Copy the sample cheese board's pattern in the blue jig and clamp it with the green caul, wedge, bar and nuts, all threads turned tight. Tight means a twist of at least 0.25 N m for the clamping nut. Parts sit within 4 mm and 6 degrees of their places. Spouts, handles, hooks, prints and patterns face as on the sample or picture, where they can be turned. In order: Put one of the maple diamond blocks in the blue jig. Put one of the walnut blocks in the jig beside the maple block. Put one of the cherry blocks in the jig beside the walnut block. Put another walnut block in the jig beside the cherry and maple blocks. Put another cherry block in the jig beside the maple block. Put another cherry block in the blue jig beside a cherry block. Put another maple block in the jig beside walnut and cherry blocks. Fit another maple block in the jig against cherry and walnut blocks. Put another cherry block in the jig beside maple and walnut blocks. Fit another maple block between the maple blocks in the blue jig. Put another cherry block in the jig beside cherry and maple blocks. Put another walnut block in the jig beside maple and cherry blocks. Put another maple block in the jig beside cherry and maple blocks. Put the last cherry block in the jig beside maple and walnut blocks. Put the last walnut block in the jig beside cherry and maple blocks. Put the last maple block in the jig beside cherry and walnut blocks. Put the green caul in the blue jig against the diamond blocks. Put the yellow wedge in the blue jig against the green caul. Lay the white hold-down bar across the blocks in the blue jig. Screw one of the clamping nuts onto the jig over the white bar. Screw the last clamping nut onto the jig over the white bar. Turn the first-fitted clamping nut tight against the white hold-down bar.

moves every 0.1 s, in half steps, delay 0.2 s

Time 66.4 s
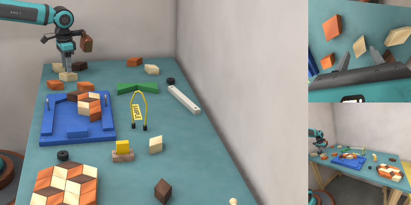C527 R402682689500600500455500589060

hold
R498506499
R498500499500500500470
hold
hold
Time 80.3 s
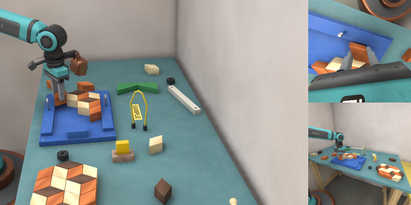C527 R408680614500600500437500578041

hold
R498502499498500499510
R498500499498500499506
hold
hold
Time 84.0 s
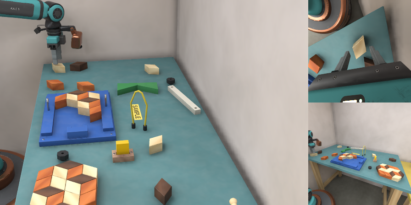C527 R386683717500600500505500600060

R498518498
hold
R498500498500500500470
hold
hold
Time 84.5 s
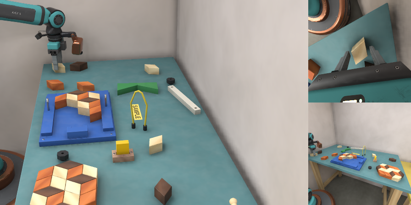C527 R386688716499600500506500600058

R498498500
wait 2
R503474482
R510452461500502498500
R523440418500506498500
R535442378500510498500
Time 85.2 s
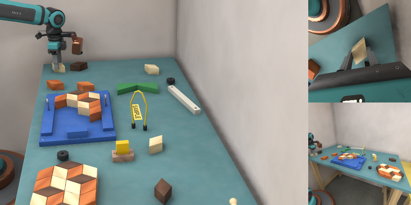C527 R386687716499600500506500600041

R544448349500512500500
R547452334500514500500
R547456327498514500500
R548460325498514498500
R551464324496514499500
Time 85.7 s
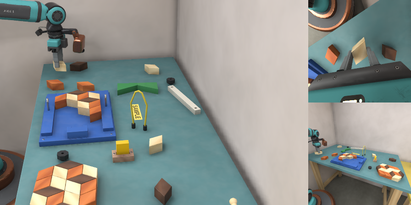C527 R393677693499600502512499599041

R549468322498514498500
R550472321496514499500
R551476319498514498500
R550480320496514499500
R551486320498514499500
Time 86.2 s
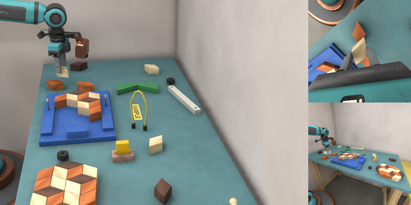C527 R403671657500600501522499597041

R549496319498514500500
R549504319498514501500
R549510323498512501500
R545512335496512499500
R539510363496510499500
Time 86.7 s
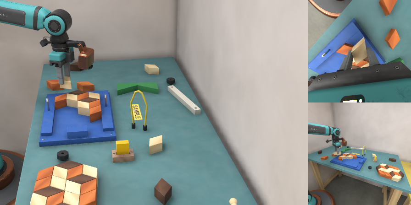C527 R412670627500600501530499595041

R529508393
R517504430498506501500
R509502456
R505500479
hold
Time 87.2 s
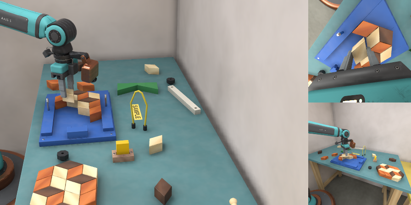C527 R419672604500600500536500593041

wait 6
R496496501
hold
hold
R496526501499500498500
R498552501
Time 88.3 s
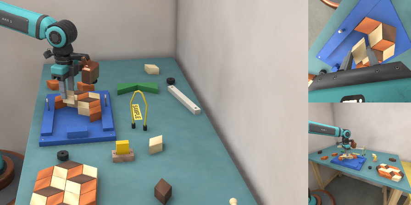C527 R419672602500600500536500593041

R498566501
R498562501
R496544501
R496526501
hold
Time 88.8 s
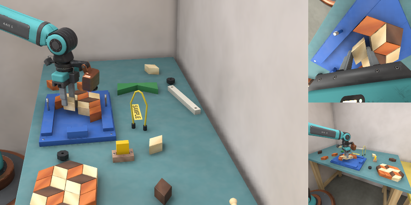C527 R419680603500600500536500593041

R498502501499500498510
R498498501500500500506
hold
hold
R498496501502500499500
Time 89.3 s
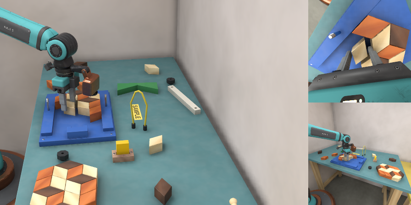C527 R419683603501600500536500593046

R498490501513500495500
R500482500526500490500
R499478498537500485500
R502478499540500482500
R503484507531500486500
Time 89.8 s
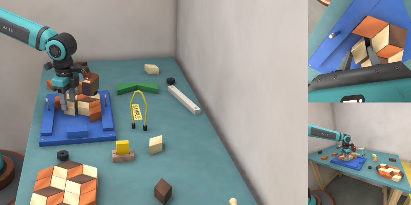C527 R419682603503600507536493593047

R507490517
R509494524
R508496525
R505498519
hold
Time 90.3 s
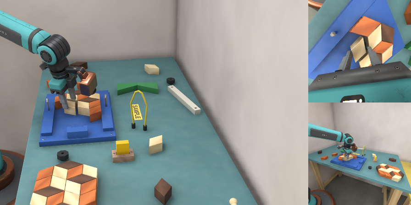C527 R420680604510597523535475590047

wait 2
R498498501
hold
R497494499
R490476497499504503500
R486458503497508503500
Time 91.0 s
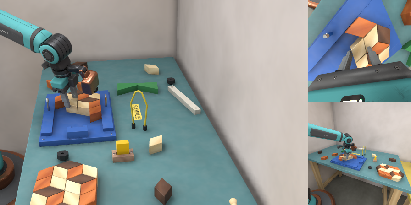C527 R421680607510597523535475590047

R490454547492518507500
R499464600489528511513
R508478645486536513500
R512488667485540514500
R513498675484540513500
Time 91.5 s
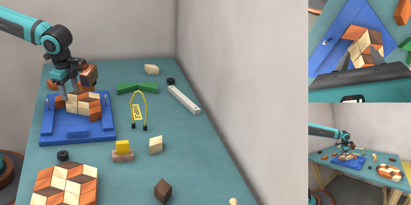C527 R420674614508598518544480587060

R515508676486540511500
R514520668485540510500
R512526655486538508500
R507528631488532508500
R505524603491526505500
